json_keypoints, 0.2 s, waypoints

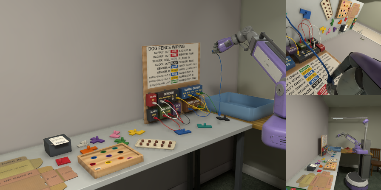R 583 -294 505, 86 -42 -29, 32 89 -34, 0, tips 14 38 122, 16 60 122, 7 33 70, -8 29 64, -17 31 57. Base. Camera -140 1327 626, 62 -75 -22, -77 -63 -3
{"arm": {"points": [479.7, -243.4, 539.9, 579.5, -302.8, 508.1, 585.9, -285.1, 501.4], "thumb": [14.2, 38.1, 121.5], "index": [16.0, 60.3, 121.9], "middle": [7.3, 32.6, 70.2], "ring": [-7.7, 29.1, 64.4], "little": [-16.8, 30.9, 56.9]}, "base": [0.0, 0.0, 0.000]}

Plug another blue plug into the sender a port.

{"arm": {"points": [463.0, -284.9, 525.0, 560.6, -347.7, 492.9, 567.4, -330.0, 485.5], "thumb": [17.1, 54.2, 114.5], "index": [18.0, 46.3, 118.1], "middle": [7.2, 32.6, 70.6], "ring": [-8.6, 29.1, 63.1], "little": [-16.1, 31.1, 58.4]}, "base": [-0.2, -0.1, 0.000]}
